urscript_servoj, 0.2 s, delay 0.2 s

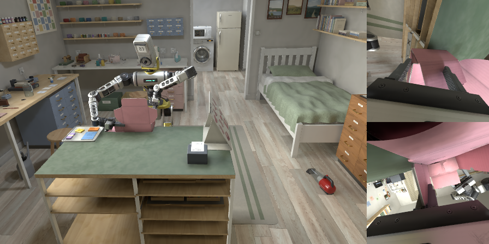R joints 57 55 -77 73 -16 67 -104, 480 -182 883, 5 99 -16, -100 6 6, 2. L joints 114 24 -118 135 -120 62 28, 357 33 908, 46 -21 -86, 88 1 47, 81. Torso joints 358. Base. Camera 2218 257 1704, -91 0 -42, 2 100 -3
servoj([0.9918, 0.9621, -1.3402, 1.2810, -0.2820, 1.1720, -1.8073]) # right
rq_move(249) # right
servoj([1.9949, 0.4252, -2.0535, 2.3638, -2.0926, 1.0818, 0.4962]) # left
rq_move(67) # left
set_torso([0.358])
set_base([0.000, 0.000, 0.0000])

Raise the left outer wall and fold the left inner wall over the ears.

servoj([0.9883, 0.9575, -1.3453, 1.2741, -0.2876, 1.1713, -1.8095]) # right
rq_move(255) # right
servoj([2.0452, 0.3230, -2.0760, 2.2439, -1.9243, 1.0113, 0.1695]) # left
set_base([0.000, 0.000, -0.0002])
